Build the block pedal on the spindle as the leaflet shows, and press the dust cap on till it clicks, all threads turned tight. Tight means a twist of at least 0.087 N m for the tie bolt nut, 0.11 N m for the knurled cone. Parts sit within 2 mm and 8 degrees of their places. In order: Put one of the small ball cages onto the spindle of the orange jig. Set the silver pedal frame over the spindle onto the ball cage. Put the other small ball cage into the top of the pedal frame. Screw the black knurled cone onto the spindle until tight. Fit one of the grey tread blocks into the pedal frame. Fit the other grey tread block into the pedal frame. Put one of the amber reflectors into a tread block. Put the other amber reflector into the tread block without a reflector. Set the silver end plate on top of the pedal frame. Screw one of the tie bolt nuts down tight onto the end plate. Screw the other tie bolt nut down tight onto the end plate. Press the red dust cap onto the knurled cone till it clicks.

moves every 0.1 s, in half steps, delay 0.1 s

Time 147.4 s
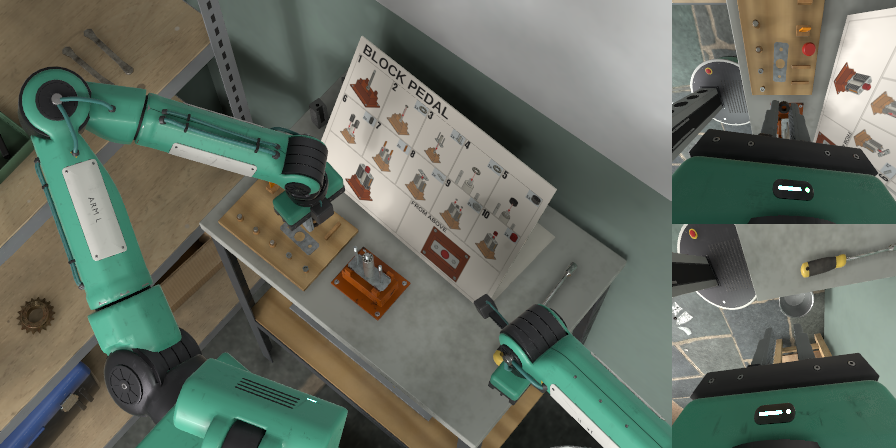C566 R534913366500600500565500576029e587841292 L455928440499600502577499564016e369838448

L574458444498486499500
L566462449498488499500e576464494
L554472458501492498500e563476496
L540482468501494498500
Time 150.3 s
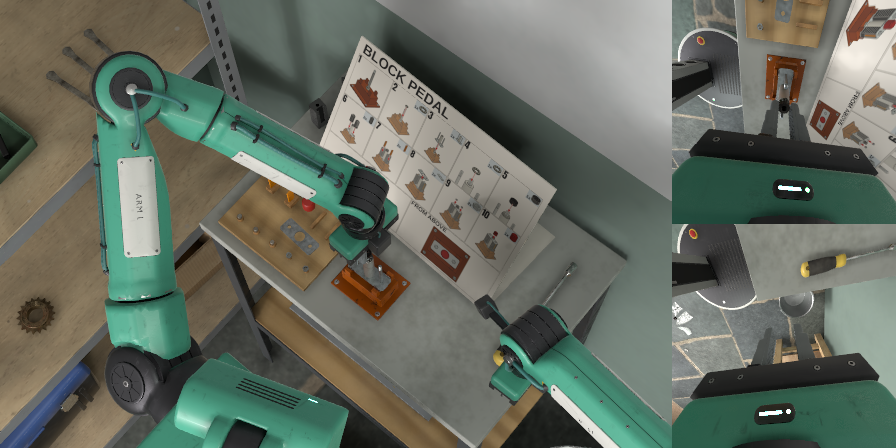C566 R534913366500600500565500576029e587841292 L476927426500600501569500572016e398826448

L497508501
hold
hold
L497506501500544500500
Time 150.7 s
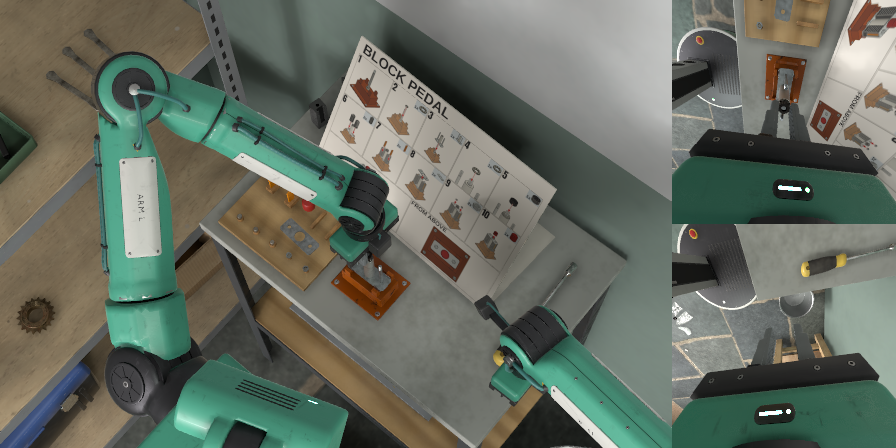C566 R534913366500600500565500576029e587841292 L476928426500600501569500572016e398827448

L497506501500588500500e494532517
L497506501500602500500
L497506501500604500500
L497506501500606500500e495530516
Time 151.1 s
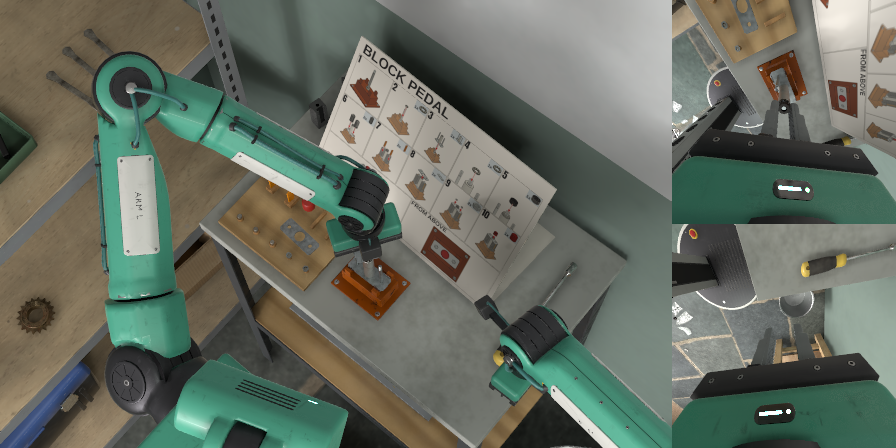C566 R534913366500600500565500576029e587841292 L476928426500600500598500519016e397831450

L497506501500606500500
L497504501500606500500e498530515
L497504501500606500500
L497504501500606500500
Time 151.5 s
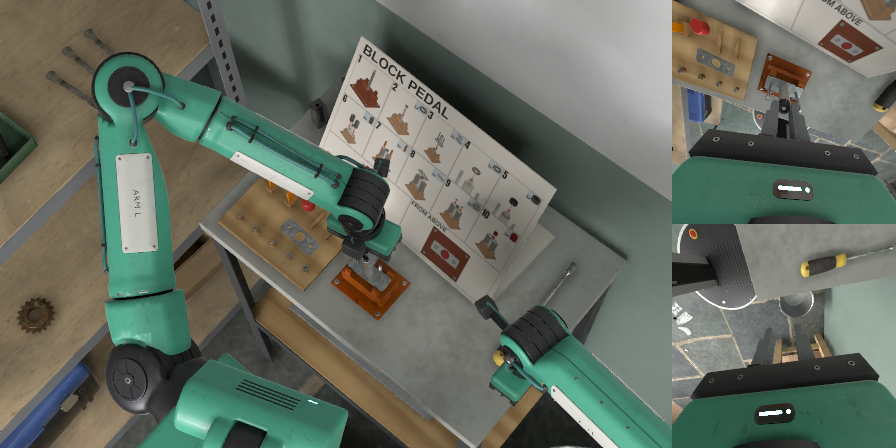C566 R534913366500600500565500576029e587841292 L476928426500600500582500443016e395837453

L498504499502606501500e500524512
L498504499502606501500
L498504499500606500500
L498504499500606500500e502506504
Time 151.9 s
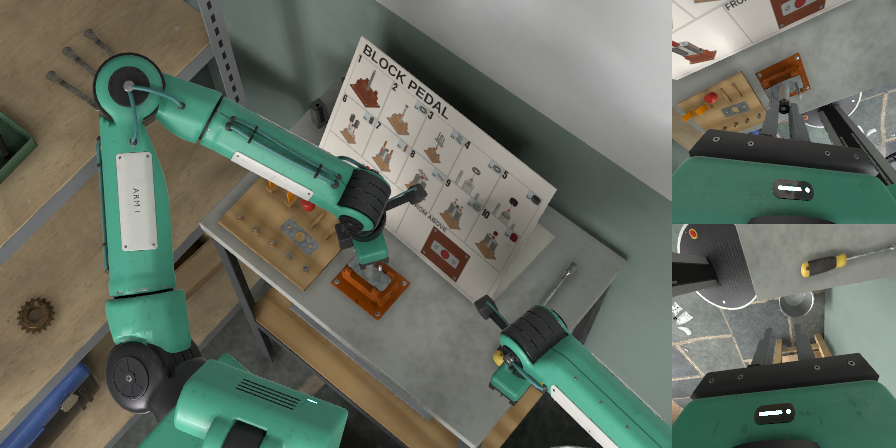C566 R534913366500600500565500576029e587841292 L476928426499600501516501401015e394841455

L498504499500606500500e505498499
L498504499500606500500
L498504499500606500500
L498504499500604500500e502504504
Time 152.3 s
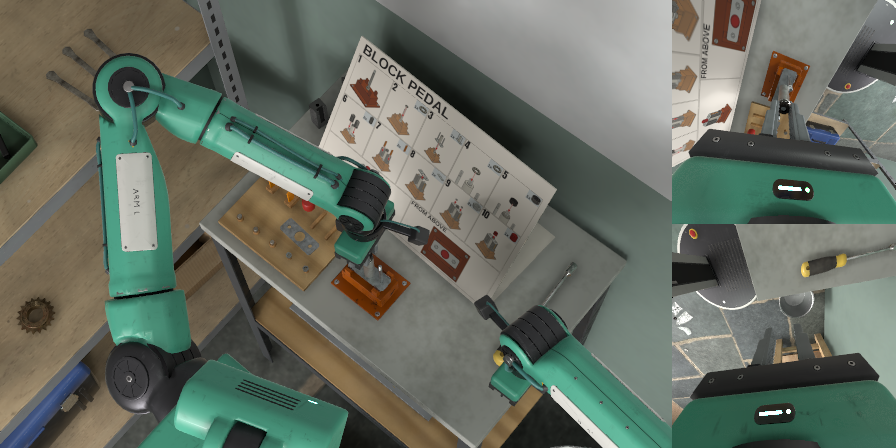C566 R534913366500600500565500576029e587841292 L476928426499600501441500419015e394841455

L498504499500606500500e504496500
L498504499500606500500
L497504501500606500500
L498504499500606500500e502502501
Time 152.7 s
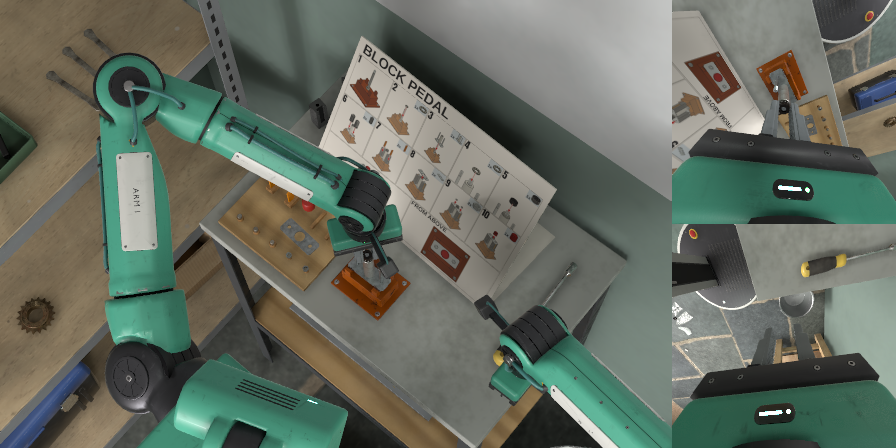C566 R534913366500600500565500576029e587841292 L476928426499600501401499486015e394841455

L498504499501606498500e504494498
L498504499500606500500
L498504499500606500500
L498504499500604500500e498506503
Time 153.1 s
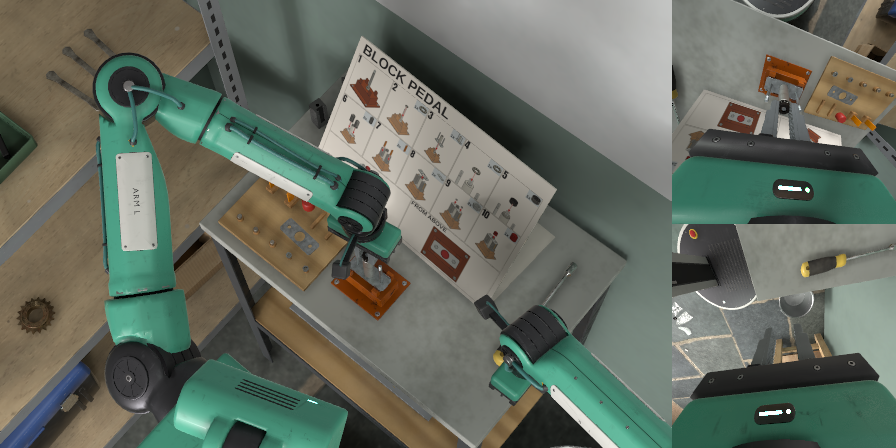C566 R534913366500600500565500576029e587841292 L476928426499600501421499562015e394841455

L498504499500604500500e500496500
L498502499500606500500
L498502499500600500500
L498502499500562500500
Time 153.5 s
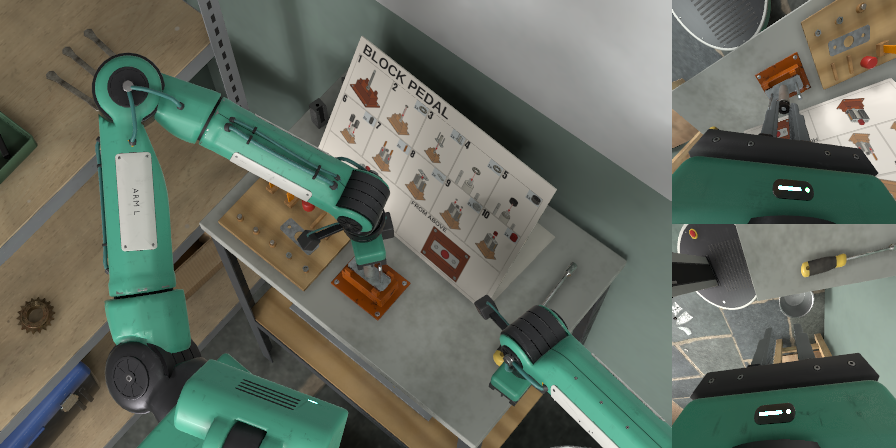C566 R534913366500600500565500576029e587841292 L476928426500600501488499599015e394841455

hold
hold
hold
L498502499500500500510
L498502499500500500507
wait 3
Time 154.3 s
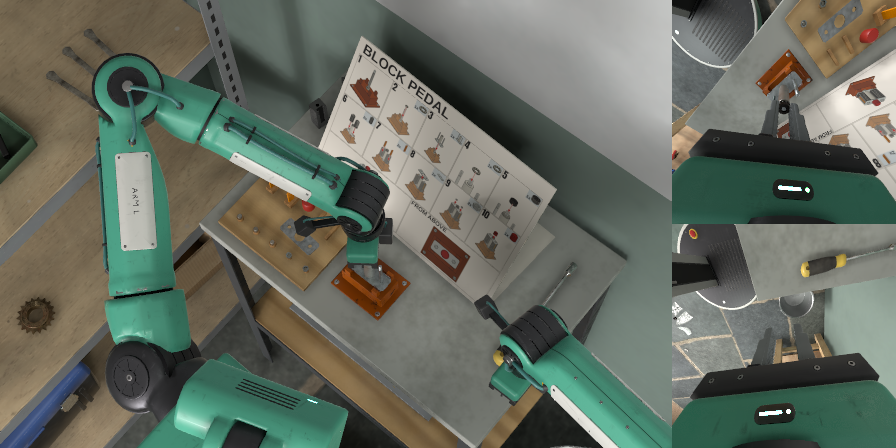C566 R534913366500600500565500576029e587841292 L476928426500600501506499600015e394842455

hold
hold
hold
L497498498500478500500
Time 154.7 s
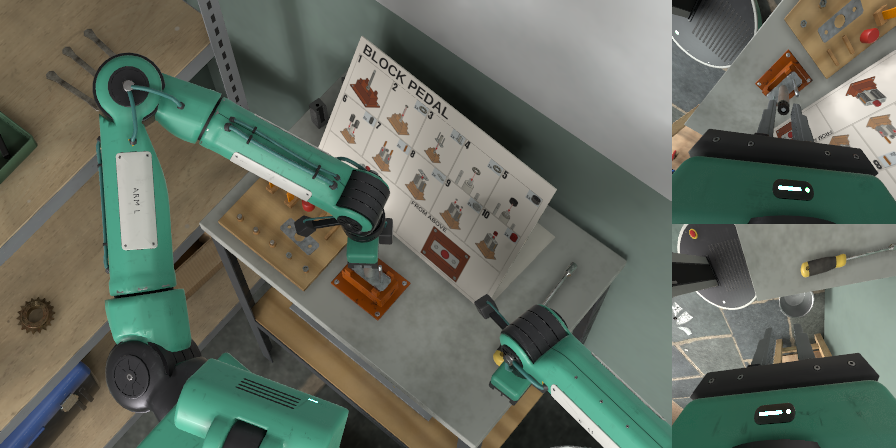C566 R534913366500600500565500576029e587841292 L476929426500600501506499600022e394842456

L498498499500436500500
L499498497500408500500e507490497
L499498497500400500500
L498498499500400500500
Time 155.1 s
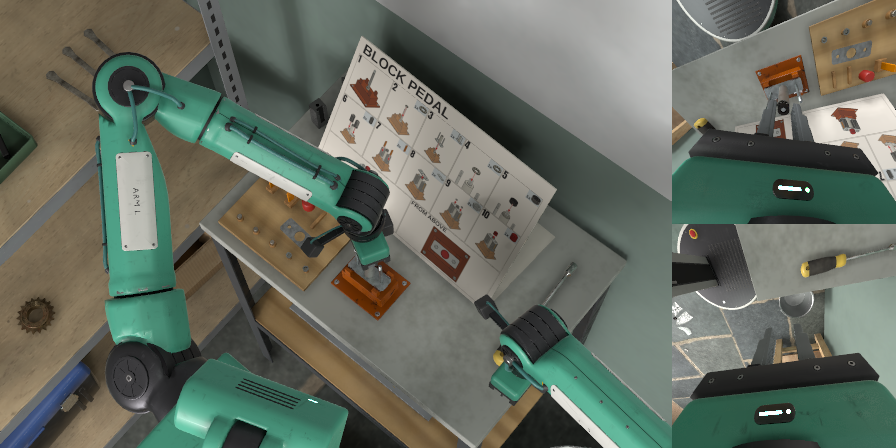C566 R534913366500600500565500576029e587841292 L475929426500600501456499590022e394840455

L498498499500400500500
L499498497500400500500e510484492
L499498497502400501500
L501498498500398500500
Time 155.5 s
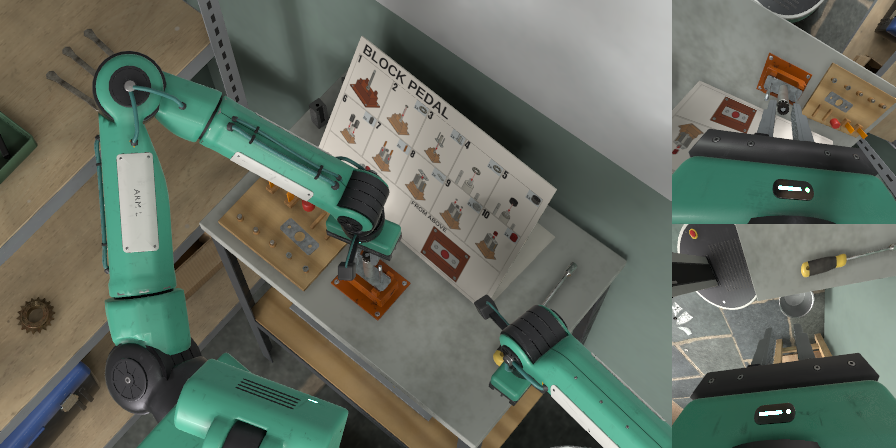C566 R534913366500600500565500576029e587841292 L475929426499600501406499534022e395836453

L501498498500400500500e510482492
L498498499500400500500
L498498499500400500500e508482491
L498498499500398500500e503504502
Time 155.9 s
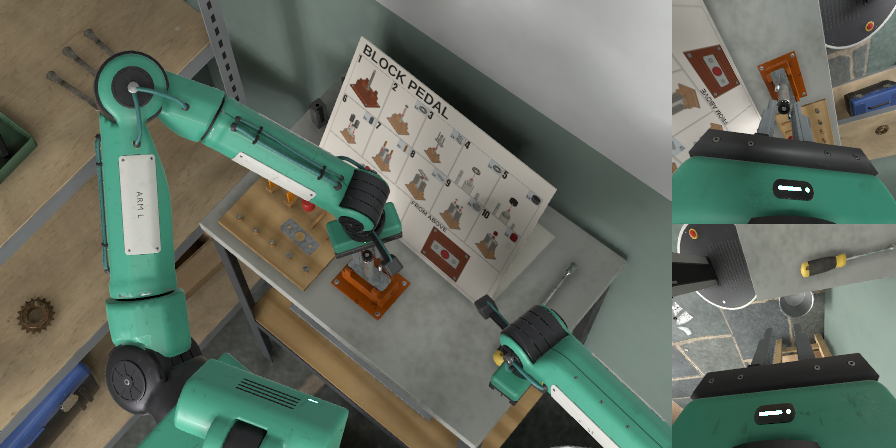C566 R534913366500600500565500576029e587841292 L475928426500600501409500459022e397831450

L498498499500398500500e502506504
L498498499500398500500
L499498497500400500500e503504502
L499498497500400500500e500510504
